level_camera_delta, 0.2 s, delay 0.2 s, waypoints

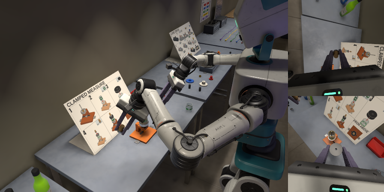R 66 680 1029, -54 84 -7, -12 0 99, 53. L -124 658 782, -45 88 12, -83 -47 31, 24. Base. Camera 871, -2 53 85, 100 3 0

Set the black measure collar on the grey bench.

R550620530501496499494 L500500500499500500476 B499500500
